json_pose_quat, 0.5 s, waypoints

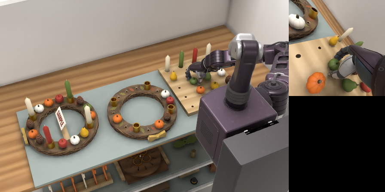R 518 -158 915, 1 0 -100, 94 34 1, 43, tips 13 12 104, 20 67 105, 5 67 105, -9 34 55, -18 33 50. Base. Camera -514 516 2074, 64 -27 -72, -40 -92 -1
{"arm": {"position": [0.518, -0.158, 0.915], "rotation": [0.002, 0.573, 0.820, 0.003], "gripper": 0.043, "thumb": [0.013, 0.012, 0.104], "index": [0.020, 0.067, 0.105], "middle": [0.005, 0.067, 0.105], "ring": [-0.009, 0.034, 0.055], "little": [-0.018, 0.033, 0.050]}, "base": [0.000, 0.000, 0.000]}

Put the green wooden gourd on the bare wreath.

{"arm": {"position": [0.517, -0.158, 0.915], "rotation": [0.003, 0.574, 0.819, 0.003], "gripper": 0.031, "thumb": [0.013, 0.018, 0.104], "index": [0.020, 0.060, 0.105], "middle": [0.005, 0.060, 0.105]}}
